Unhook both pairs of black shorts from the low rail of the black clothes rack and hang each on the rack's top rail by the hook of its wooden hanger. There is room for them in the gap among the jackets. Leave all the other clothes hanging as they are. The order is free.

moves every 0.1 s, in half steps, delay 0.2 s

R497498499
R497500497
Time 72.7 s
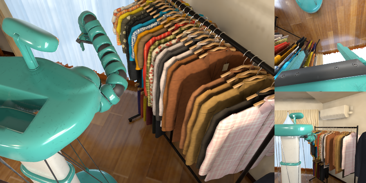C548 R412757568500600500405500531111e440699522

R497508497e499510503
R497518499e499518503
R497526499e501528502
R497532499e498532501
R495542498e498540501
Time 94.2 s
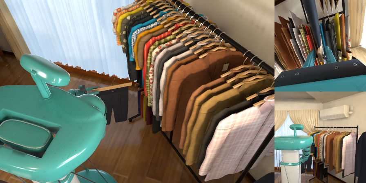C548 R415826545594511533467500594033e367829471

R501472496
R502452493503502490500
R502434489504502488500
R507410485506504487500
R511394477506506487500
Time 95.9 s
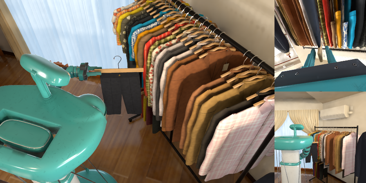C548 R435753519600500499501501600033e363797487

R560400441503520497500
R562404439502518499500
R565406436503516497500
R566414433502514499500
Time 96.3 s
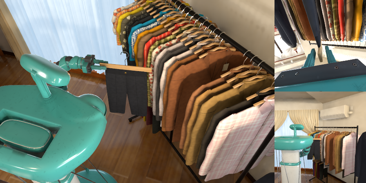C548 R448732508599503484516500599033e370780499

R564420434502512499500
R563430436501508497500
R553444444502506499500e560438553
R538458457e557448555
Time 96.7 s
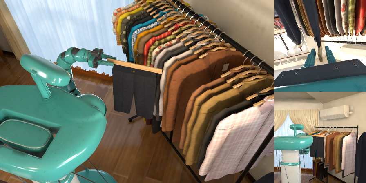C548 R462714494596506474526500596033e380762507

R529464467501502497500e546456537
R519472476e525486512
R504492494e511496507
Re504498505
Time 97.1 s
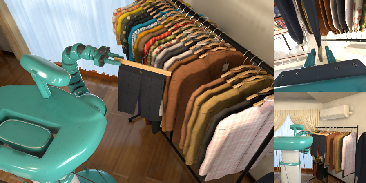C548 R472705484595507471530499596033e390750514

R497496499
hold
hold
R502492493499500496500
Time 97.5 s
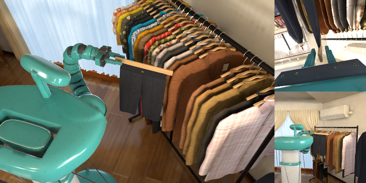C548 R473704484595507471529499596033e391750514

R511488488
R525482479499498498500
R536474469499498498500
R550470460499496498500
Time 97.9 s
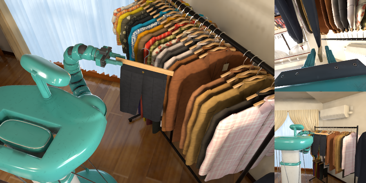C548 R475704483595508471529499596033e392748514

R559468457498494501500
R568468458499490498500
R573474460501486497500
R576482463502484499500
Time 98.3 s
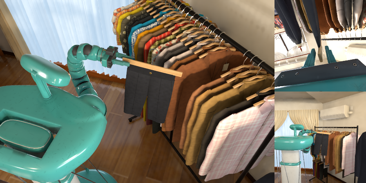C548 R485699475596510474526500597033e401738513

R578486467499482498500
R580490475497480497500e576466470
R583496482497480499500e589472470
R585498484498480494500e597484469
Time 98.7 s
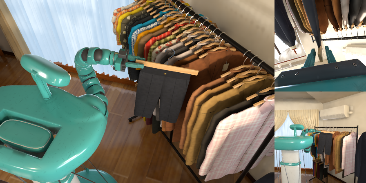C548 R502695468599509485515499599033e414728507

R587502487497478492500e603496467
R582506493499478496500e612498470
R584506493498482494500e616508467
R585510496496484493500e611526466
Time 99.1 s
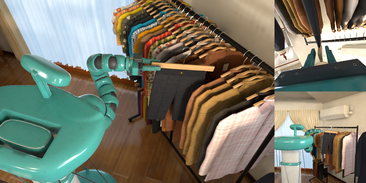C548 R521696465600509501499499600033e435724501

R583516501497484499500e619526464
R583514501497486499500e616534463
R585516507496488495500e601548461
R580526519495488504500
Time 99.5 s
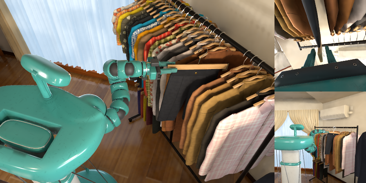C548 R540699464598510515485498599033e460727494

R574526525496488508500
R565518529496488501500e590542465
R554514534497488503500
R548508530498492505500
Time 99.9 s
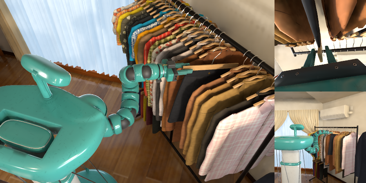C548 R558703468597511522478499597033e480736487

R550500523499494498500
R549498521499496503500
R548490516
R546472512500500494500
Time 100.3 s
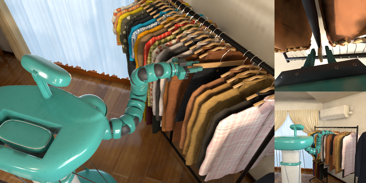C548 R570706474595513528472500596033e493743480

R542468513503498490500
R529470511502498495500
R516468505504498492500
R507462502504498488500
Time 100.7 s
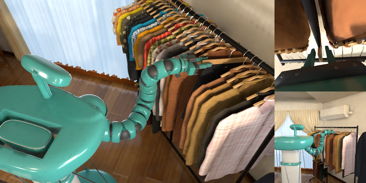C548 R581702478595514528472500596033e506744472

R500466500505500490500
R490466495504500488500
R479472494504500486500
R470484493503500490500
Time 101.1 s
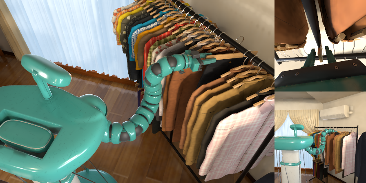C548 R584696478595511529471500596033e510742467

R467492490
R470498491
R473508496502502495500
R475516502502504495500
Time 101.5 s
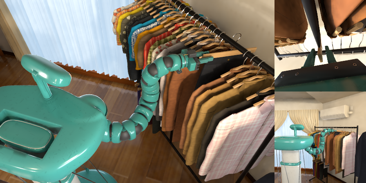C548 R579693477596505529471500596033e506742470

R479522507502506499500
R483520506501504504500
R489512499
R496510499499502498500
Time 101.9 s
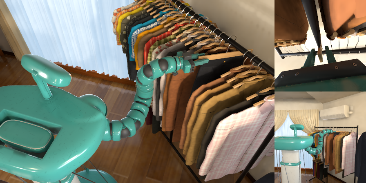C548 R574697478596506527473500596033e499744478

hold
R496500499499500504500
hold
hold
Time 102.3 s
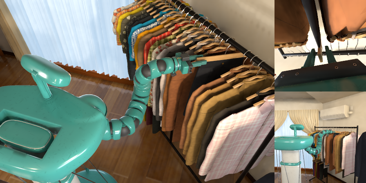C548 R573699478597504525475501597033e496745481

R500502500498500505512
R498502501
hold
hold
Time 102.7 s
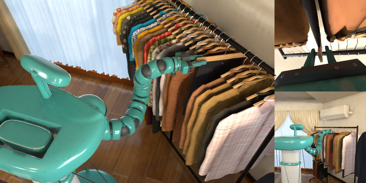C548 R573699478597505525475500597033e496745481

R494498496
R485498493
R474500492
R456502488499500503500
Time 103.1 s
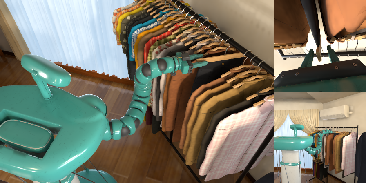C548 R573700478596507525474500597045e497744481

R439504483
R426500481
R416502484501502502500e411462537
R407508494500504506500e383460542
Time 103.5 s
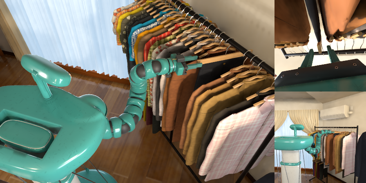C548 R565700476596508526474501597045e489741485

R400516504499508509500e369464549
R405528518499510511500e370478553
R410538528498512513500e378492552
R415544535499512515500e378506546
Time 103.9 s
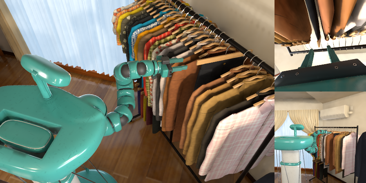C548 R547702474596511524476500597045e466733494

R416550544499512515500e368522534
R416558550498514513500e367538526
R418572556496514512500e379560529
R420586563495512510500
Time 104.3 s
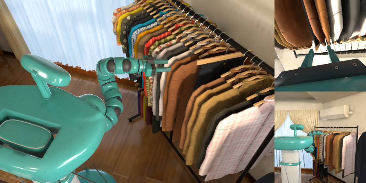C548 R529712481596520517483498598045e438733502

R425594566496512508500
R433600569496510506500
R443606568495508504500e444628517
R449608566496504501500
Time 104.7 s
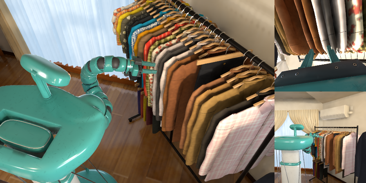C548 R513729494596527509491499600045e415748508

R454612562497502499500
R459614558499500496500
R464618555498498494500
R467618551500496494500
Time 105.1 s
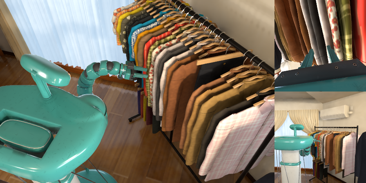C548 R503752508596527504496502600045e405777509

R469614546502494493500e483620444
R474608541502492493500
R477594533501492496500
R481576525501494496500
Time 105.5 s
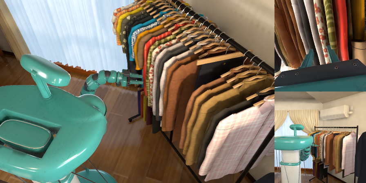C548 R496777519597522506493502600045e402806501

R487554517501496497500
R491532511499496498500
R495516504
hold
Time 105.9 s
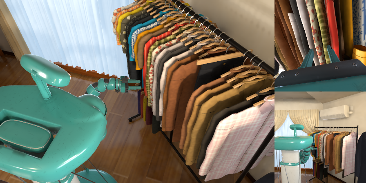C548 R492794525598518510489502599045e402822492

hold
hold
R497500499
R497512499e496508499
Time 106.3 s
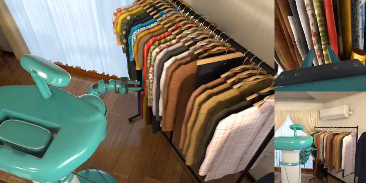C548 R492796526598518511488503599045e402824491

R497528499e496526499
R497544499e499542498
R497548499e501550496
R497548499e501550497
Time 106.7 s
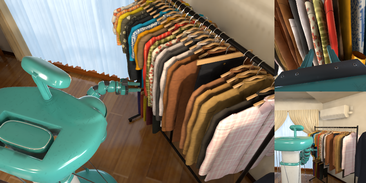C548 R492801526598518511488503599045e401827490

R497544499e500546500
R497538499e499540503
R497526499e498530507
hold
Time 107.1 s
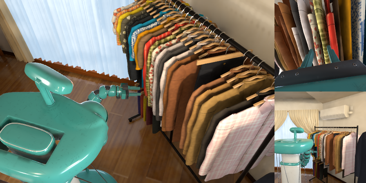C548 R492811526598518511488503599045e402837490

hold
hold
hold
hold
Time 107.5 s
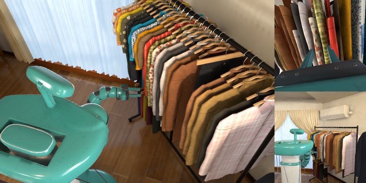C548 R492813526598518511488503599045e401841491

R496508501
R496518506502498499500
R493536511501496497500
R489554517501494496500
R485576524502492493500
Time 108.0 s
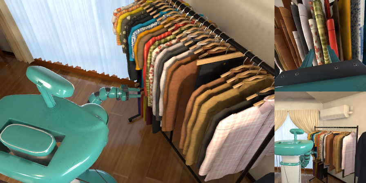C548 R491815527598518512488502599045e402843490

R482594529501492491500e514572453
R482608534501488491500e515572451
R481618536502486493500e521574449
R485620537504484492500e528570452
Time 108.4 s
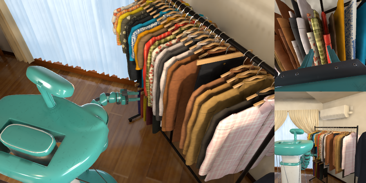C548 R489831532598512516483502599045e404855482

R490622539504484492500e533566459
R499622540504482494500e540560467
R509620544502482495500e546554480
R522616547503482497500e554546492
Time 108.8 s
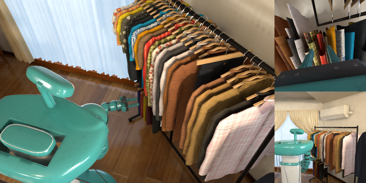C548 R486856540596506526474502597045e410870472

R532610550503480497500e559540501
R540602550504480499500e561530507
R540592543502480499500
R537576534501484502500
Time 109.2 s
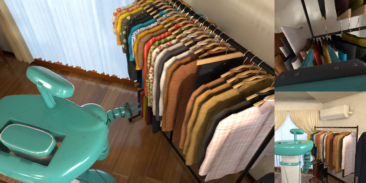C548 R491881549593500537463501593045e421881471

R527558529499486503500
R518536521499488503500
R509520514
R504508505
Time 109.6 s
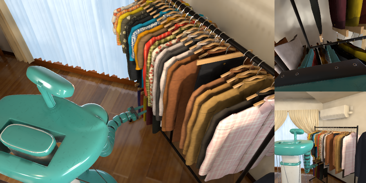C548 R499899557588499547453500588045e432885474

R501502502499498503500
hold
hold
R501498504
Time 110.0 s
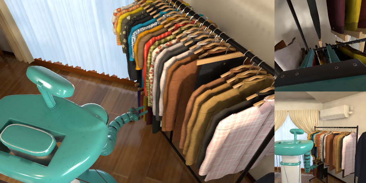C548 R501901559587500550450500587045e434885475

R509498508
R523498513
R534500520
R543498528
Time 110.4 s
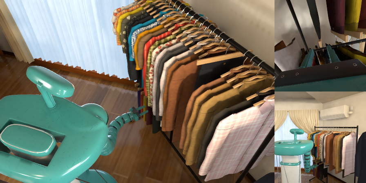C548 R502902559587500550450500587045e435885475

R548494530
R546496524
R539496521
R534498520
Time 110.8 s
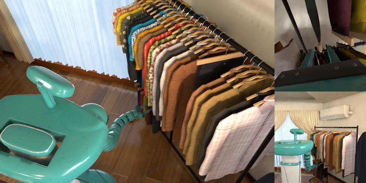C548 R511902565587500550450500587045e441882483

R530498519
R523498513
R515498507
R506496504
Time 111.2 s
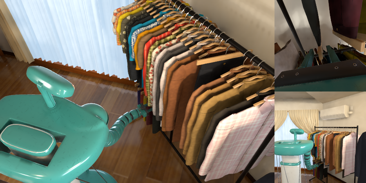C548 R519902569587500550450500587045e446878489

hold
R499498498500500500460
R499498498500502500460
R498498501500500500460
